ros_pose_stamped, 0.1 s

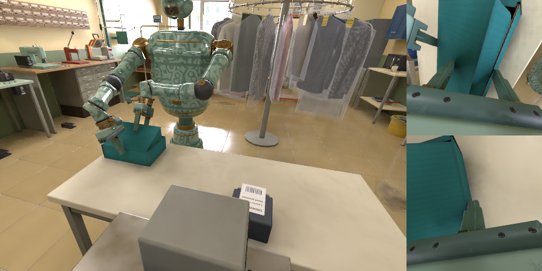R 574 -84 881, -1 37 -93, 100 1 -1, 0. L 423 -80 919, 52 0 -85, -85 -1 -52, 75. Base. Camera 1166 432 1328, -86 -22 -45, -26 96 2
right_pose: {position: {x: 0.5736, y: -0.0845, z: 0.8814}, orientation: {x: -0.692, y: -0.698, z: -0.129, w: 0.135}}
right_gripper: {position: 0.0000}
left_pose: {position: {x: 0.4228, y: -0.0798, z: 0.9195}, orientation: {x: -0.685, y: 0.677, z: -0.192, w: 0.192}}
left_gripper: {position: 0.0753}
base: {forward: 0.0000, left: 0.0000, turn_left: 0.000}

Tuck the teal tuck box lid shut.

right_pose: {position: {x: 0.5738, y: -0.0845, z: 0.8810}, orientation: {x: -0.692, y: -0.697, z: -0.128, w: 0.136}}
left_pose: {position: {x: 0.4130, y: -0.0804, z: 0.9150}, orientation: {x: -0.699, y: 0.691, z: -0.132, w: 0.131}}
left_gripper: {position: 0.0796}
